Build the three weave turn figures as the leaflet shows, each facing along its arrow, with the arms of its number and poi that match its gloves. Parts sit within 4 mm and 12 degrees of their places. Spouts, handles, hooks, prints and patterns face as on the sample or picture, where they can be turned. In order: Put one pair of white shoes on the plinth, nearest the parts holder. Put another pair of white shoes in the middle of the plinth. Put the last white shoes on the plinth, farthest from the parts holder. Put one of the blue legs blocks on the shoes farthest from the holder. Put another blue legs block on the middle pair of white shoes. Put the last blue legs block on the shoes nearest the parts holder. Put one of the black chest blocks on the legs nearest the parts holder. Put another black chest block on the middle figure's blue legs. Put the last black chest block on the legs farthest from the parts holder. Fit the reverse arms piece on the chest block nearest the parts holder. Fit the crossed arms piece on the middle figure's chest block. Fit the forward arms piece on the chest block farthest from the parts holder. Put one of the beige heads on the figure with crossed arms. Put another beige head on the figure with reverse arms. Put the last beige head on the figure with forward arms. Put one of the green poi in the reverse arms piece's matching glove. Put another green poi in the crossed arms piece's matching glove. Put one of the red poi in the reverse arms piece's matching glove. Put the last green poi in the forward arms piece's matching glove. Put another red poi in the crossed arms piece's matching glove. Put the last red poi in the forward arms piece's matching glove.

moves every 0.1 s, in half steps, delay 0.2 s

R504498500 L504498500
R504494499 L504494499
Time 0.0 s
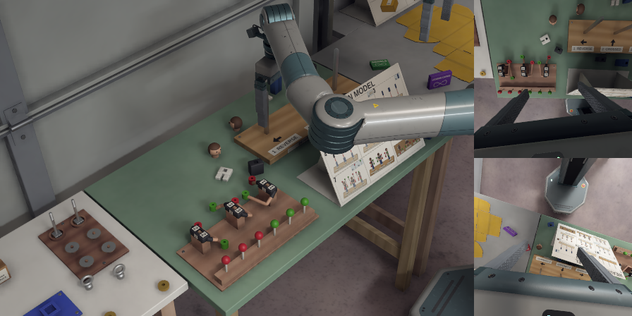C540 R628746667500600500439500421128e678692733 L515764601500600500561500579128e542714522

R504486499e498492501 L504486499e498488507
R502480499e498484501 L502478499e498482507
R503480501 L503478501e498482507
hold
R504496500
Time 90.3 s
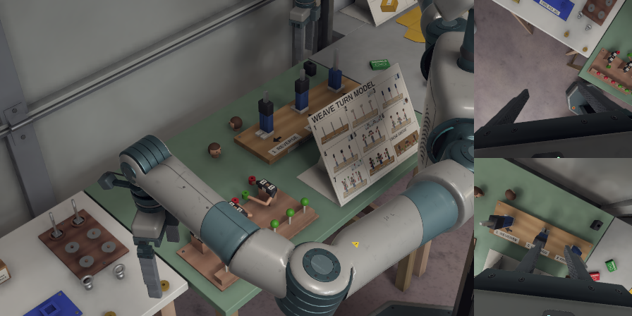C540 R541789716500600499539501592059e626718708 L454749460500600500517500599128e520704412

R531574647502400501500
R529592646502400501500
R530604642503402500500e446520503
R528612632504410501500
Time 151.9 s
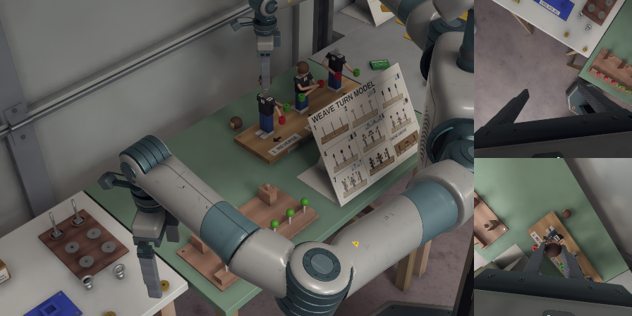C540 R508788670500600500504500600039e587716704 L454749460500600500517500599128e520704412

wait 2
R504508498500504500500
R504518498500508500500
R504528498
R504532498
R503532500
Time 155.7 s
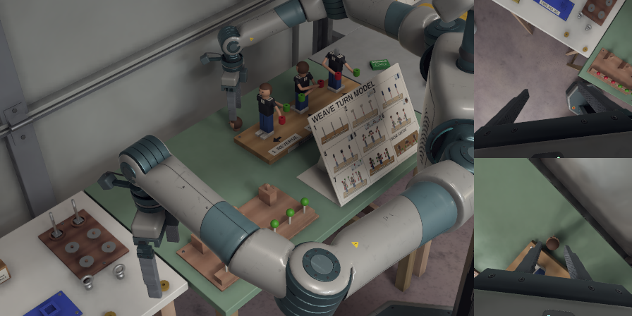C540 R483825684500600500521500598057e565731693 L454749460500600500517500599128e520704412

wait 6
R503510500
R504522498
R506538499
R504544498
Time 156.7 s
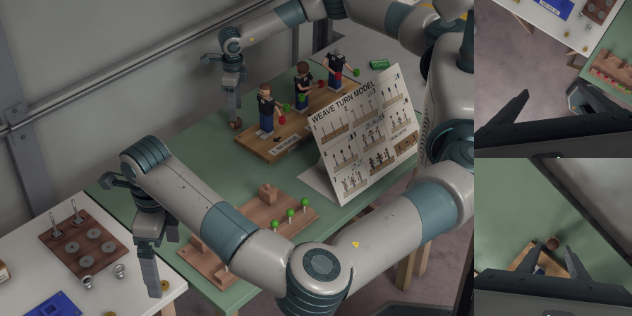C540 R484826684500600500521500598057e565731693 L454749460500600500517500599128e520704412

R504546498
R501542498
R503534500
R501524498500500500500
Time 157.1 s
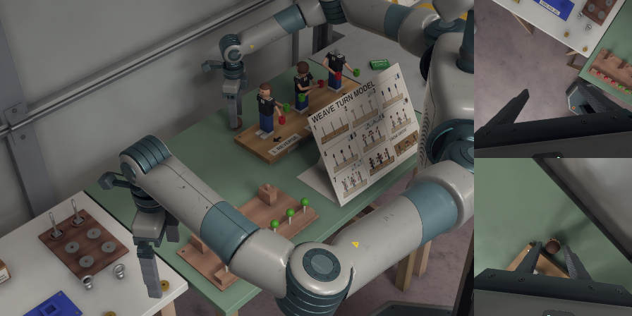C540 R484834684500600500522500598057e564735692 L454749460500600500517500599128e520704412

hold
hold
hold
R503498500500500500474
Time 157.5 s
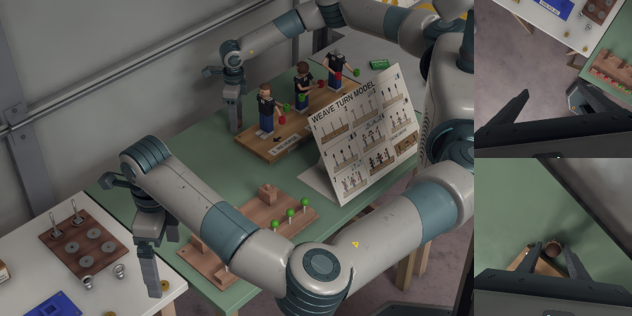C540 R484837684500600500522500598057e563737691 L454749460500600500517500599128e520704412

hold
hold
hold
hold
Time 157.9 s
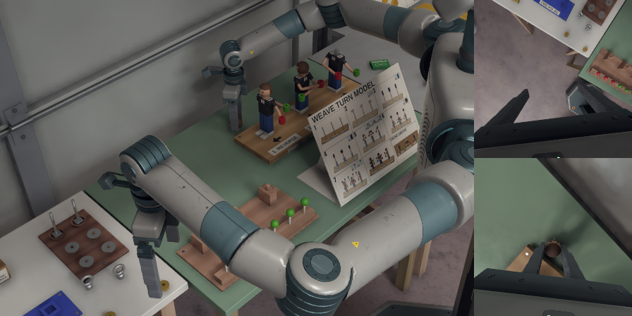C540 R484837684500600500522500598039e563737691 L454749460500600500517500599128e520704412

hold
R502494501500500500490
R505488504500502500500
R513470510500510500500
R524448522500520500500
R546420542500540500500
R569394565500558500500
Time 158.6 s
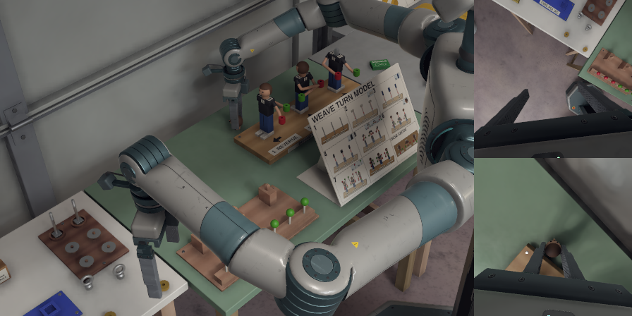C540 R485835685500600500524500597039e563737691 L453749460500600500517500599128e520704412

R594376585500578500500e603436557
R611366598500592500500e619436556
R624362601500600500500e633438552
R631362599498604499500e639444544
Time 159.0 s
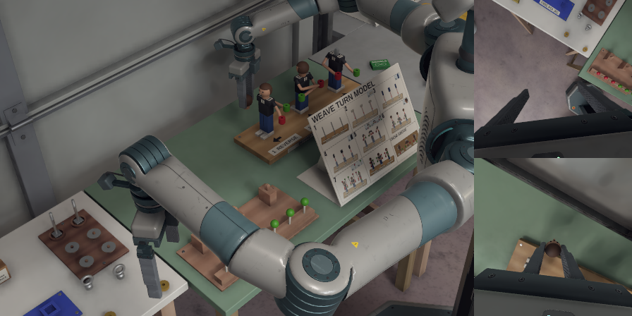C540 R497817697500600500558500581039e580726701 L454749460500600500517500599128e520704411

R637366591498606499500
R642376582498606499500
R646396573498606499500
R651420564498606499500
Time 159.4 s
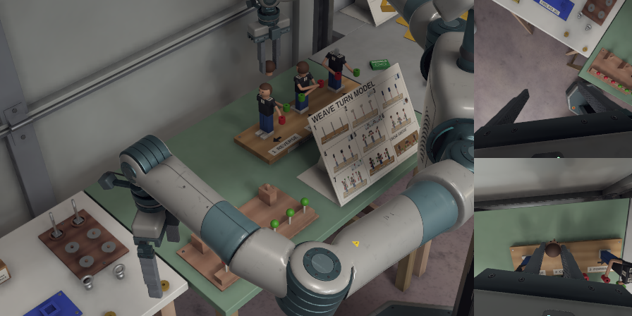C540 R517796712499600500593501537039e603718708 L454749460500600500517500599128e520704412

R656448555500608497500
R659470548500608497500
R659486538500604497500
R654494531500600500500
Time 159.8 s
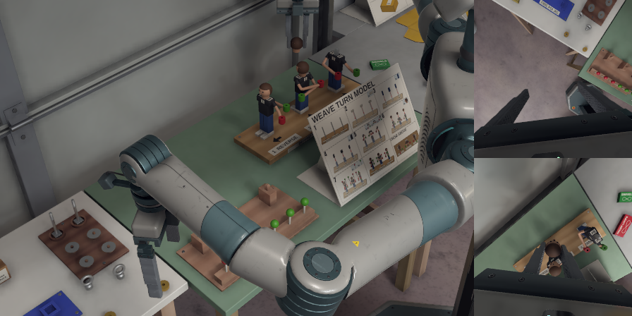C540 R541786721499600500598500480039e626718709 L454749461500600500517500599128e520704412

R635496523500586500500
R610500516500570500500
R577506510500546497500
R545512505500528497500
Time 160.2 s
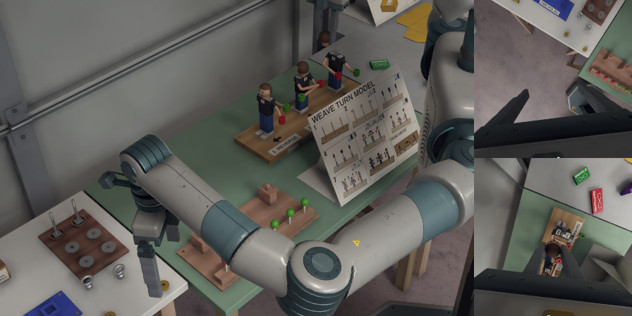C540 R563785726499600500577501436039e646718705 L454749461500600500517500599128e520704412

R522514502
R510512500
R506506499500502500500
hold
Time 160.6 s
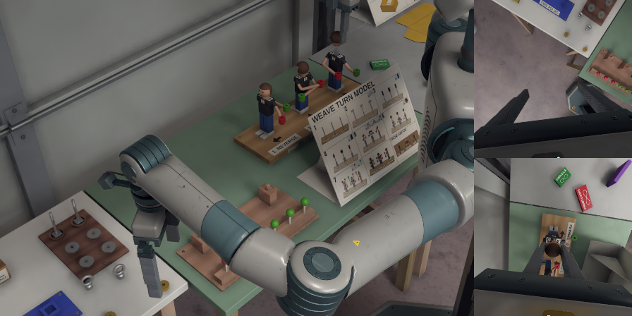C540 R568788727501600500568500427039e650718704 L453749461500600500517500599128e520704412

hold
hold
hold
hold
hold
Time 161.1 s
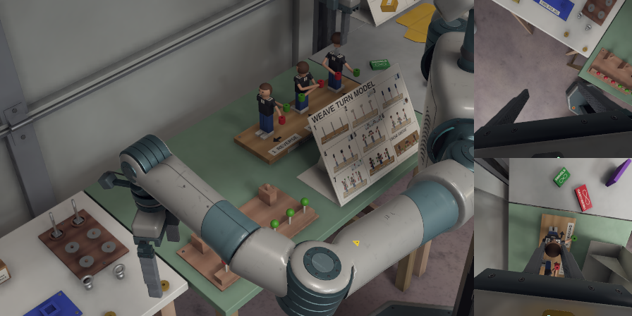C540 R569788727500600500568500427039e651718704 L454749461500600500517500599128e520704412

R501498496
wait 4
R500506497
R500516497502502501500e497508500 Le499500502
R500526497
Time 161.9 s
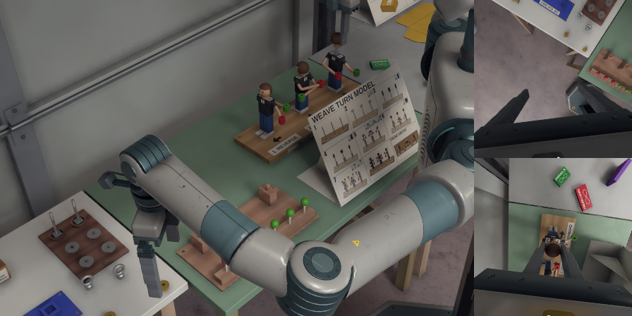C540 R569788727500600500568500427039e651718704 L454749461500600500517500599128e520704412

R501530498
R503532500
R501530498
R502524497
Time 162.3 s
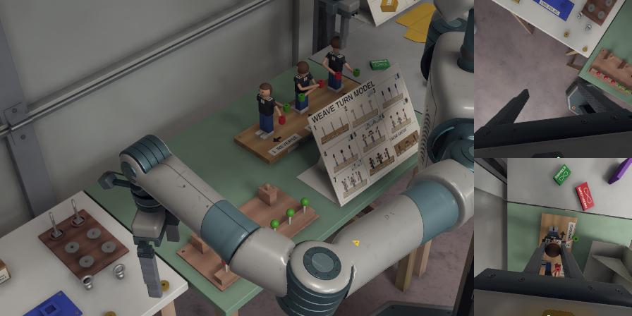C540 R568793727500600500567500426039e650719704 L454749461500600500517500599128e520704412

R502516497500500500514
R502508497
hold
hold
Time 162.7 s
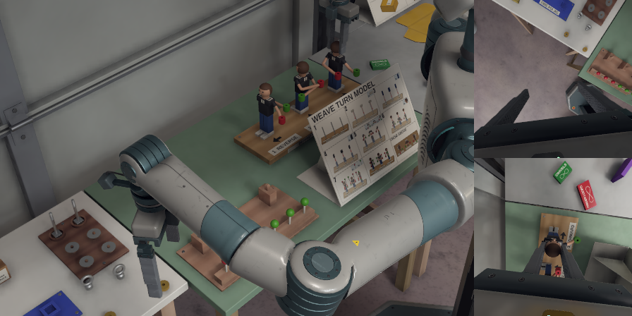C540 R568796727500600500567500426052e650719704 L454749461500600500517500599128e520704412

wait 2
R501488498
R501476498
R501450498
R498432496500498500500
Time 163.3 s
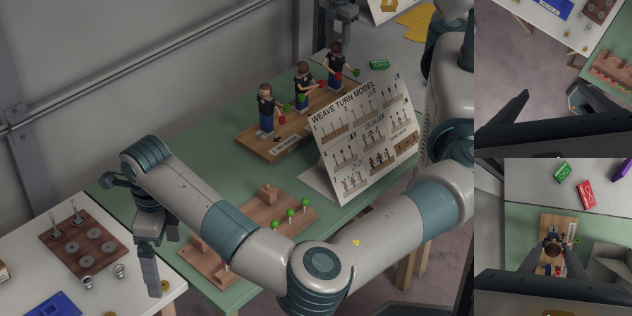C540 R568796727500600500567500426053e650719704 L454749461500600500517500599128e520704412

R487428487500494500500
R471442472500488500500
R442464448500480500500
R412482425500470500500
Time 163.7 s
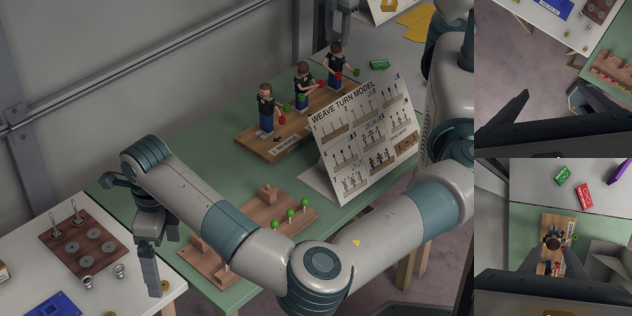C540 R567786725500600500569500428053e649718704 L454749460500600500517500599128e520704412

R381492400500460500500
R363496380500452500500
R355496367500446500500
R359496359499444502483e346492510
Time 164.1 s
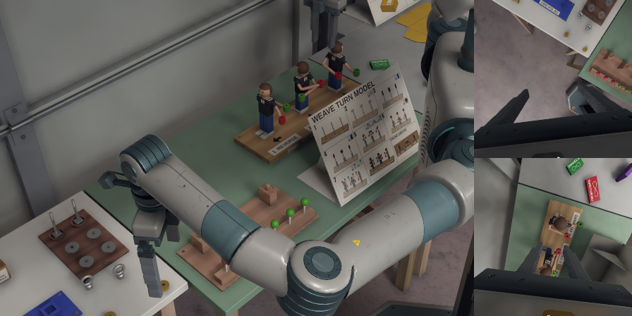C540 R550784712500600500582500442053e635717707 L454749461500600500517500599128e520704412

R368496354499444502500e346490500 Le499502502
R379498350499446502500e351488494
R393496348499446502500
R407496347500444500500
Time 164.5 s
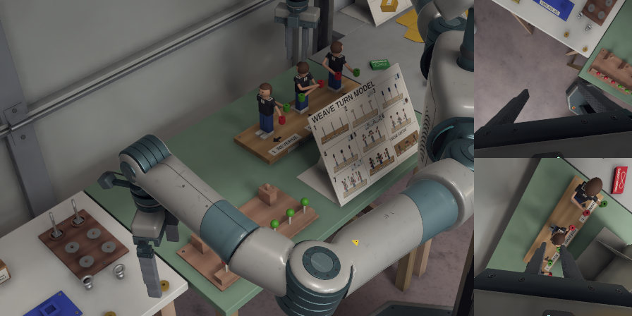C540 R531784693500600500594500465036e618717709 L453749461500600500517500599128e520703412

R424496342500444500500
R440500337499444502500
R457502333499444502500e381494464
R475508329499444502500
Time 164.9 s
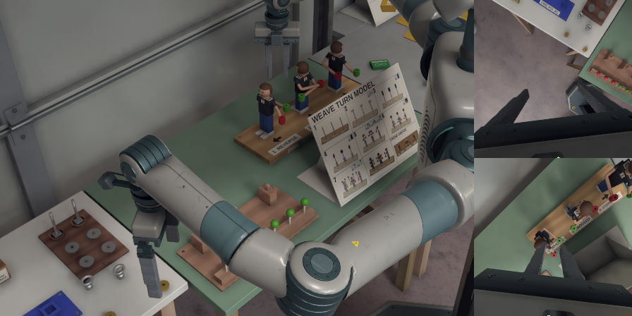C540 R515784666500600501600500499036e591715705 L453749460500600500517500599128e520704412

R493520326500444500500
R506534323499446502500
R522552318497446500500e384520441
R535564315497446500500
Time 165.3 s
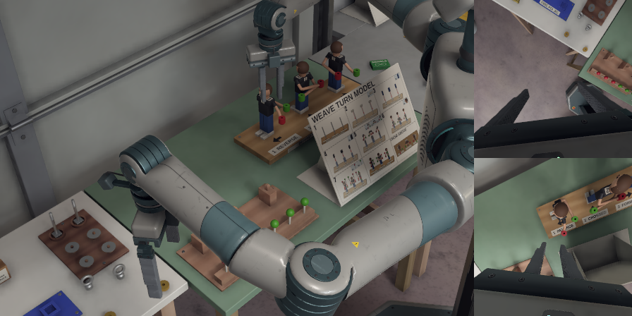C540 R512786643500600501597500525036e577715700 L454749460500600500517500599128e520704412

R550572312498444499500
R561574311498444499500
R571576311498446499500
R573576318497448500500e376564373
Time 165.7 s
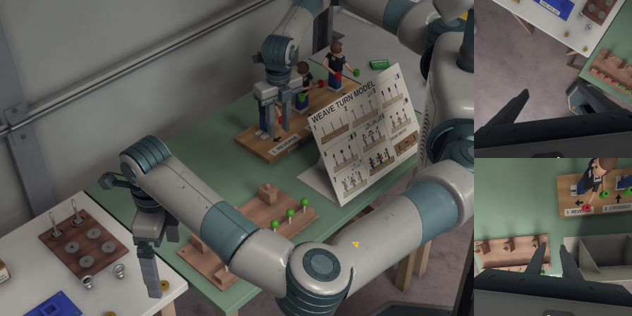C540 R518797610500600501583500556036e553721686 L454749460500600500517500599128e520704412

R568574342497456500500
R555570373497464500500
R540560414497476500500
R526550449499486502500
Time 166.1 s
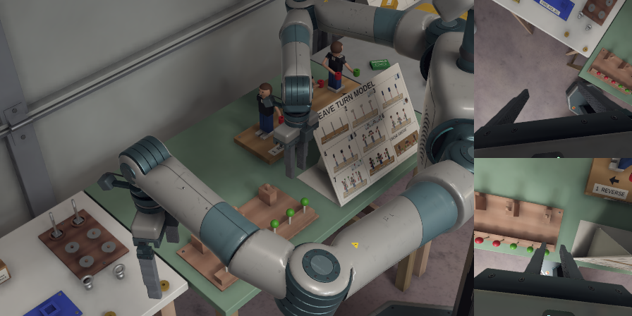C540 R528809584500600501566500575036e535731667 L453750460500600500517500599128e520704412

R513534477499492502500
hold
R504508498
hold
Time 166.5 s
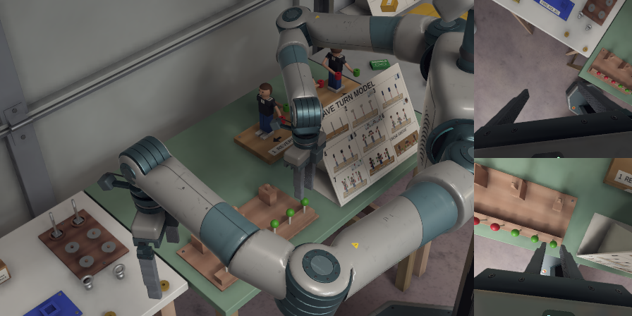C540 R531816577500600500561500579036e532737661 L454749460500600500517500599128e520704412

hold
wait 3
R502500504
R502500507
hold
